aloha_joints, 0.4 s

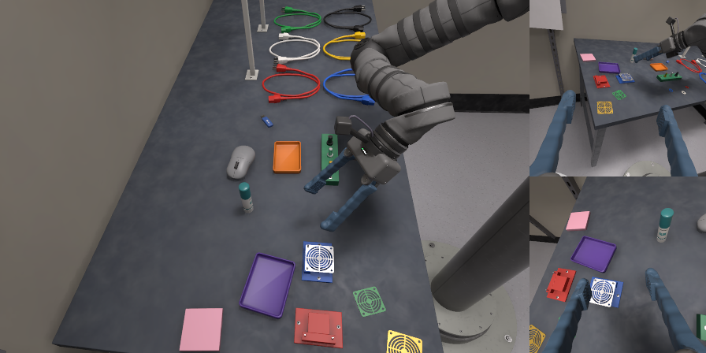R joints 39 38 -54 127 157 118 34, 542 -167 910, 67 -5 -74, -18 -98 -10, 84. L joints -14 37 28 136 -112 87 -58, 401 249 1019, 51 -76 -40, -82 -57 5, 124. Camera 751 122 1451, -20 -59 -78, -91 41 -7
[-0.247, 0.644, 0.496, 2.373, -1.950, 1.521, -1.015, 1.00, 0.677, 0.655, -0.939, 2.224, 2.743, 2.065, 0.586, 0.68]

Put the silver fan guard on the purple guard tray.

[-0.248, 0.642, 0.496, 2.373, -1.949, 1.521, -1.017, 1.00, 0.761, 0.386, -0.891, 1.913, 2.647, 2.432, 0.425, 0.68]
